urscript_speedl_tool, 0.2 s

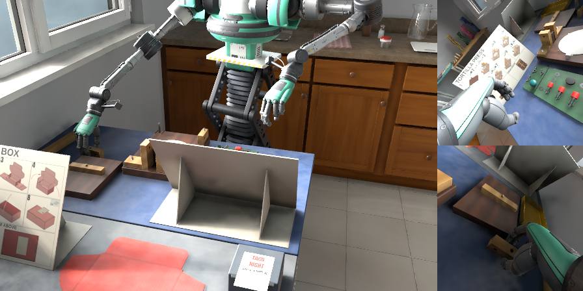R -490 764 1421, 0 100 0, -43 0 -90, 36, tips 15 21 124, 24 73 126, 6 73 126, -10 40 66, -21 39 60. L 183 574 1293, 1 100 0, 68 0 74, 35, tips 15 -22 124, 24 -71 125, 6 -72 126, -10 -40 66, -21 -39 60. Base. Camera 1542, 0 46 89, 100 0 0

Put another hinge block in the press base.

speedl(in_tool([0.000, 0.001, 0.006, 0.00, 0.00, 0.00]), a=5) # right
rq_move(179) # right
set_thumb([0.000, 0.021, 0.000]) # right
set_index([0.000, -0.031, 0.000]) # right
set_middle([0.000, -0.023, 0.000]) # right
set_ring([0.000, 0.000, 0.000]) # right
set_little([0.000, 0.000, 0.000]) # right
speedl(in_tool([0.000, 0.000, 0.000, 0.00, 0.00, 0.00]), a=5) # left
rq_move(163) # left
set_thumb([0.000, 0.000, 0.000]) # left
set_index([0.000, 0.000, 0.000]) # left
set_middle([0.000, 0.000, 0.000]) # left
set_ring([0.000, 0.000, 0.000]) # left
set_little([0.000, 0.000, 0.000]) # left
set_base([0.000, 0.000, 0.00])
